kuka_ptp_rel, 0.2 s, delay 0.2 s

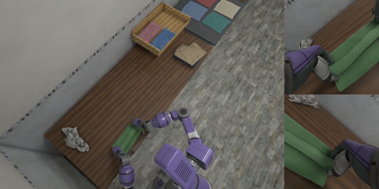R joints 93 47 -86 105 37 -61 64, 558 -144 40, 1 0 -100, 99 11 1, 42, tips 15 18 125, 21 75 127, 4 76 126, -14 79 123. L joints 56 29 -37 110 20 -82 37, 536 121 40, 2 -1 -100, -100 9 -2, 44, tips 15 -18 125, 22 -77 126, 3 -77 126, -14 -78 123. Torso joints 418. Base. Camera 312 140 1583, 24 -33 -91, -79 -62 2

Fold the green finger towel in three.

R: PTP_REL {A1 0.20, A2 -0.14, A3 0.01, A4 -0.32, A5 0.80, A6 -0.12, A7 -0.45}
R: GRIP(60.4)
R: SET_thumb({thumb_x 0.0, thumb_y 1.0, thumb_z -0.4})
L: GRIP(60.3)
L: SET_middle({middle_x 0.4, middle_y 0.9, middle_z 0.3})
